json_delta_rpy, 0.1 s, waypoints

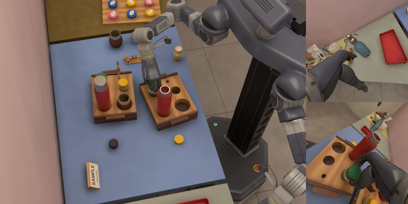R 342 -270 126, -1 1 -100, 34 94 0, 47, tips 15 11 125, 24 73 125, 7 73 125, -10 42 56, -22 42 51. L 486 461 262, 0 0 -100, -100 0 0, 96, tips 15 12 123, 21 -106 124, 4 -106 125, -13 -107 122, -28 -104 102. Base. Camera 1028 594 1657, -34 -43 -84, -80 60 1

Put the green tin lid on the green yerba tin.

{"right": {"position": {"x": -0.4, "y": 0.9, "z": -8.1}, "rotation": {"roll": -0.4, "pitch": -0.5, "yaw": 0.0}, "grip": 0.34, "thumb": {"thumb_x": 2.0, "thumb_y": 35.2, "thumb_z": -8.2}, "index": {"index_x": -1.5, "index_y": -16.9, "index_z": -4.0}, "middle": {"middle_x": -0.7, "middle_y": -18.2, "middle_z": -6.0}, "ring": {"ring_x": -0.2, "ring_y": 0.3, "ring_z": -0.4}, "little": {"little_x": 0.7, "little_y": -0.9, "little_z": 0.8}}, "left": {"position": {"x": -0.4, "y": 0.5, "z": -0.2}, "rotation": {"roll": 0.0, "pitch": -0.1, "yaw": 0.0}}, "base": {"forward": -0.3, "left": 0.2, "turn_left": 0.0}}
